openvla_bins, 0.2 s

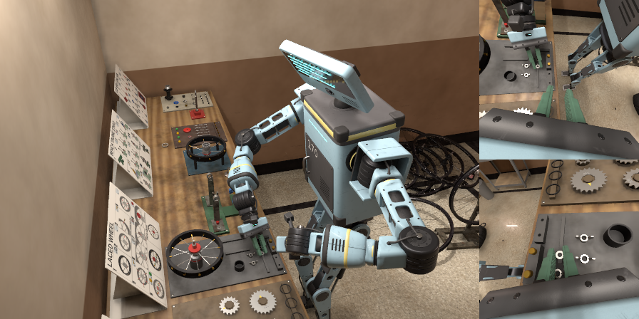R 86 356 1482, 33 94 -6, -88 28 -39, 15. L 172 296 1291, 1 29 96, 100 1 -2, 23. Base. Camera 1166, -1 -82 -58

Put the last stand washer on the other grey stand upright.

128 128 128 128 128 128 28 128 128 128 128 128 128 54 128 128 128
